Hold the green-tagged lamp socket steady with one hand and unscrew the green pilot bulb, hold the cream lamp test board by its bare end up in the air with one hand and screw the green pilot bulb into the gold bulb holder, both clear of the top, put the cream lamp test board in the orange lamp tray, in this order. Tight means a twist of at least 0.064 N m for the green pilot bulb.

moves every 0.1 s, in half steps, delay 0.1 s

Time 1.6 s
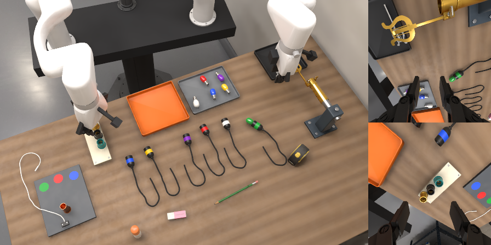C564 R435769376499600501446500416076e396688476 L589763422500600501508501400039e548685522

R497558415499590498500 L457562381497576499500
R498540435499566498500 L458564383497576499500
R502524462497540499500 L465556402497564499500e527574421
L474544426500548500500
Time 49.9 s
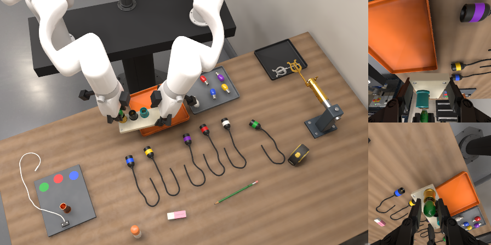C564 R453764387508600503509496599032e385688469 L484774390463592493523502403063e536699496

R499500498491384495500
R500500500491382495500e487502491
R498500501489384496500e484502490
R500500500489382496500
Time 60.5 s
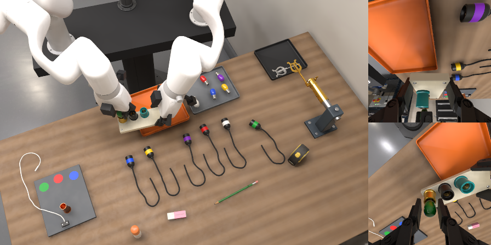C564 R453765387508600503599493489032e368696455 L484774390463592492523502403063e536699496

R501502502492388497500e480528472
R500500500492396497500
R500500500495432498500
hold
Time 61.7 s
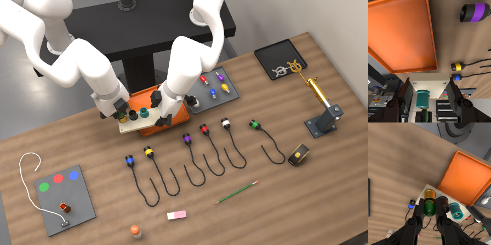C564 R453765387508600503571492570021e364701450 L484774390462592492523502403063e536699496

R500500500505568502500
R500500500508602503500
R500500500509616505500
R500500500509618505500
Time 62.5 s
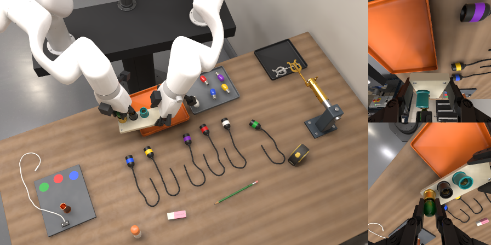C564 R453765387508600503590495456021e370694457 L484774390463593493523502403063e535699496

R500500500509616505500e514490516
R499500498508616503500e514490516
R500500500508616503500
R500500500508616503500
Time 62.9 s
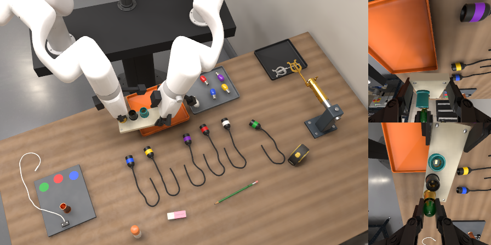C564 R453765387507600504528501404021e374692460 L484774390463592493523501403063e535699496

R500500500508616503500
R498500501509616505500
R498500501509618505500
R500500500509618505500
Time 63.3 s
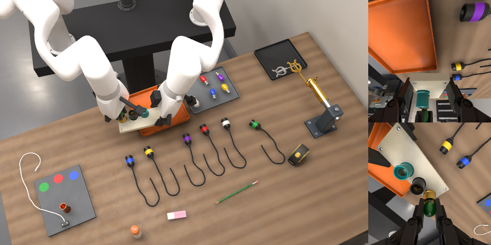C564 R453765387508600504449507414021e378690463 L484774390463592493523501403063e536699496

R500500500507616506500
R500500500509618505500
R500500500508616503500
R500500500508616503500e505496506
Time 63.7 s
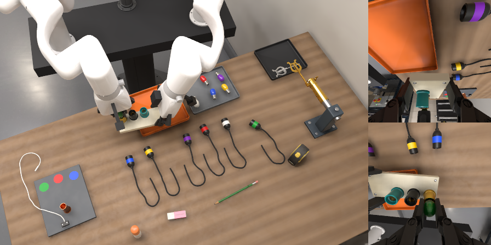C564 R453765387508600504402508481021e381689466 L484774390462592493523501403063e536699496

R501500502509616505500
R501500502509616505500
R501500502509616505500
R500500500509616505500
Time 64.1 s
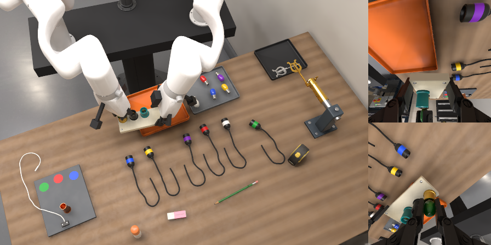C564 R453765387508600504419504559021e382689467 L484774390463592493523502403063e536699496

R500500500509616505500
R500500500509616505500
R501500502508616503500
R501500502506604504500
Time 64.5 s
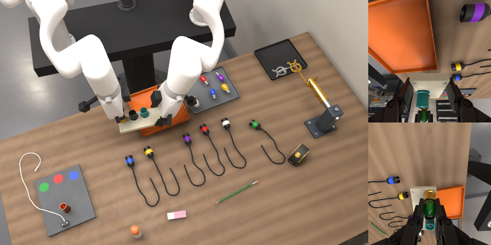C564 R453765387508600504488497599021e385688469 L484774390462592493523502403063e536699496

R500500500506584504500
R500500500505564502500
R500502500505558502500
R500500500503546501500
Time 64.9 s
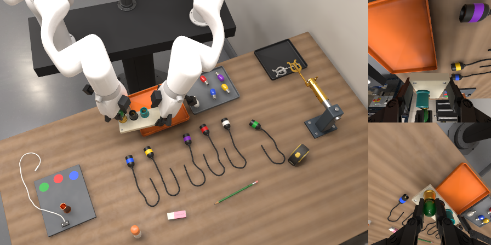C564 R453765387508600503548493587021e386688470 L484774390463592492523502403063e536699496

R502500499500524500500
hold
R500500500500500500500
hold
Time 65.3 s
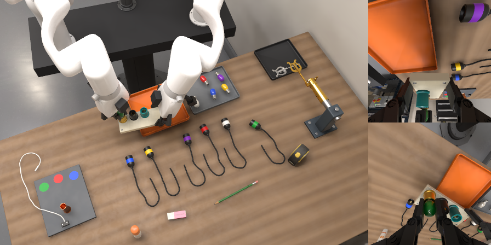C564 R453766387508600503565492575021e386688470 L484774390463592492523501403063e536699496

hold
R500500500500500500511
hold
hold
hold
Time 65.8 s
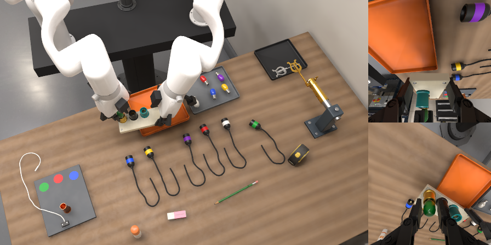C564 R453766387508600503565492575032e386688470 L484774390463592493523502403063e536699496

R500500500500494500500
R500500500497458499500
R500500500494418496500e488500493
R498500501491396495500
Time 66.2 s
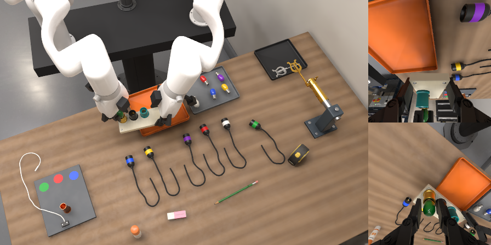C564 R453765387507600503550493587032e386688470 L484774390463592492523502403063e536699496

R497502499491394495500
R500500500492392497500
R502500499492400497500
R500500500495434498500
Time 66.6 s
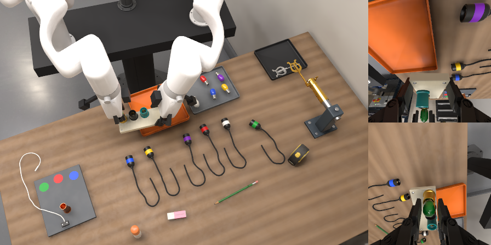C564 R453766387508600503477499597032e384688469 L484774390463592492523502403063e536699496

hold
R500500500500496500500
hold
hold
R500500500500500500486
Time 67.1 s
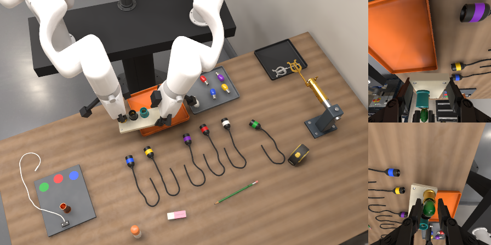C564 R453766387508600503458500591032e384688468 L484774390463592493523502403063e536699496

hold
hold
hold
R500500500500510500493
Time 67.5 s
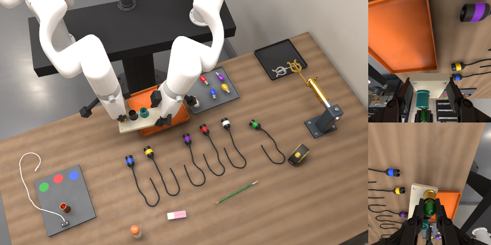C564 R453766387508600503458500591021e384688468 L484774390463592493523502403063e536699496

R500500500503526501500
R498500501503528501500
R500500500503518501500
R500500500500498500504
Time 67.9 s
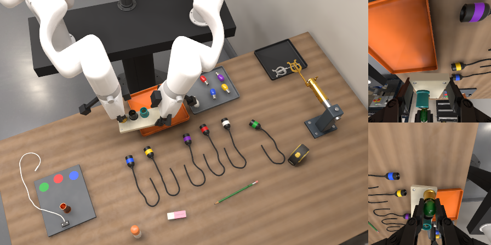C564 R453766387508600503469499595021e384688468 L484774390463592493523502403063e536699496

hold
hold
hold
hold
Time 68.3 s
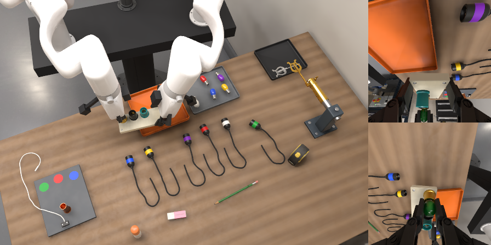C564 R453766387508600503468499595021e384688468 L484774390463592492523501403063e536699496

R501500502500498500524
hold
hold
hold
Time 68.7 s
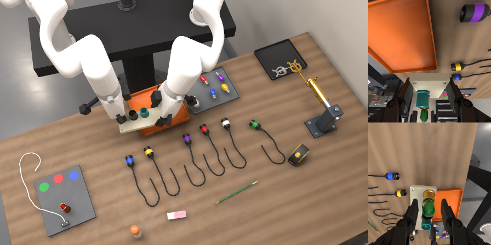C564 R453766387508600503468499595045e384688468 L484774390463592492524502403063e536699496

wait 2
R499496498
R497478499
R493458499 L502500504
R483442501 L509504520499498503500
R467444505 L518510538497494504500
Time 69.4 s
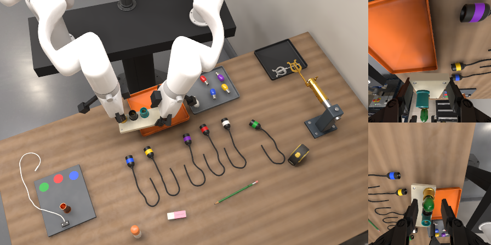C564 R453761387508600503468499595045e384688469 L484774390463592493523502403063e536699496

R439450511 L527518558496488506500
R414454514 L532524571496486506500
R403464519 L536528580497484508500
R409470519 L534528577497486508500
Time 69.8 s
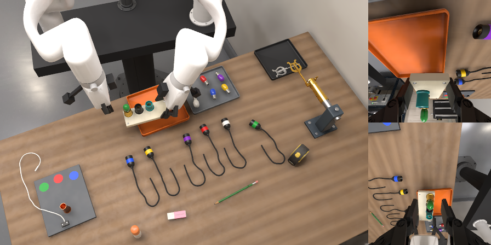C564 R442751389508600503468500595045e380684477 L489778401460591488530500405063e537691507

R426478517 L532530569498488505500
R450484511 L525530552500490504500
R476494505 L514534533
L507536514
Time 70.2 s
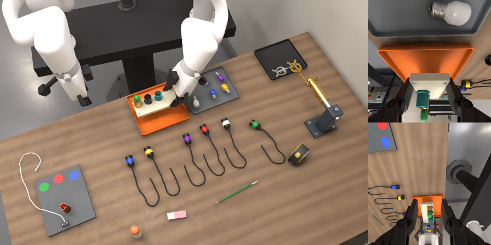C564 R427746392508600503467500595045e377681487 L495784415458589483539500408063e536685519

L501524502500500500500
R501500502
hold
hold
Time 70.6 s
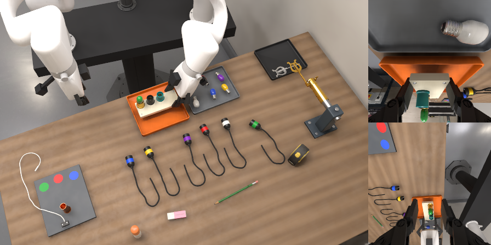C564 R425746392508600503468499595045e377681488 L497789416458589483540501408063e537685518

hold
L497510499498498501500
L497522499496498502500
L496530502
L502524499
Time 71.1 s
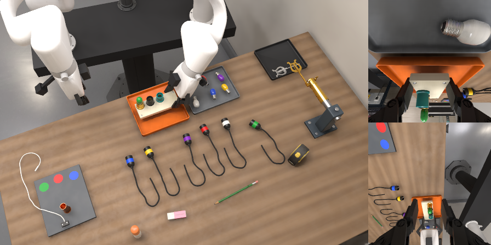C564 R425746392508600503468499595045e377681488 L496791416458589482540500408063e537686517

L500518500
L500514500
L500508500
hold
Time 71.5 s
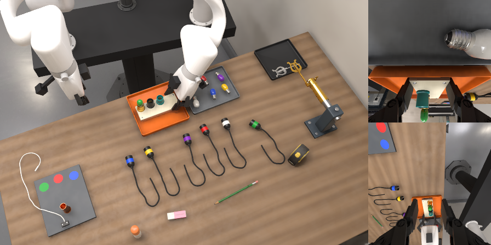C564 R426746392508600503468499595045e377681488 L496795416458589481540500408063e538687515

hold
hold
L500500500500500500513
hold
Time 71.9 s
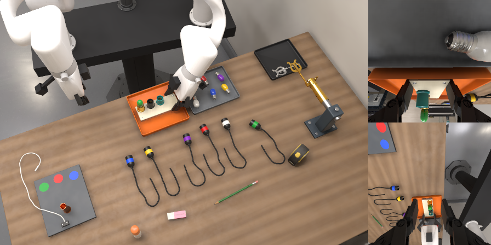C564 R426746392508600503468499595045e377681488 L496795416458589481540500408067e538687514

hold
hold
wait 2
L500488500
L500464500
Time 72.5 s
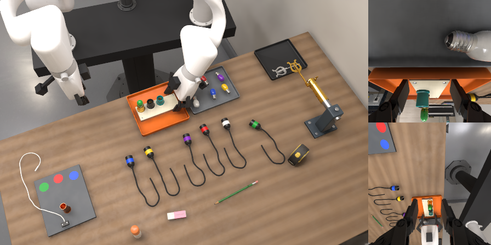C564 R426746392508600503468499595045e377681488 L496795416458589481540500408076e538687514

L504438500
L512424506
L525412510
L536396516
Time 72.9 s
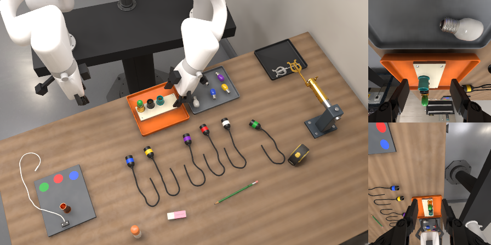C564 R426746392508600504468499595045e377681488 L497785417458589481540499409076e535684521

L542398518
L536418516
L521454512
L511478504
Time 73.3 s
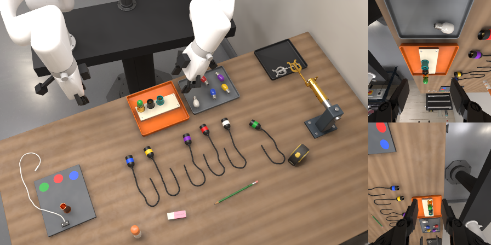C564 R425746392508600503468499595045e377681488 L504766420458589480541499409076e530680533

hold
hold
hold
hold
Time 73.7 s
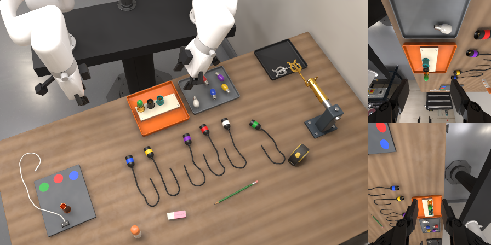C564 R426746392508600503468499595045e377681488 L506763420458589481540499409076e529680534

hold
hold
hold
hold
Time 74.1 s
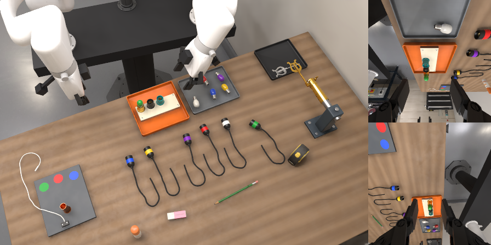C564 R426746392508600503468499595045e377681488 L506763420458589481540500408076e529680534

hold
hold
hold
hold
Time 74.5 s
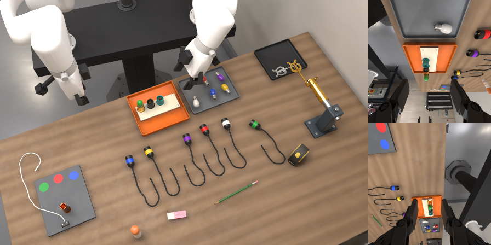C564 R426746392508600503468499595045e377681488 L506763420458589481540500408076e529680534

done
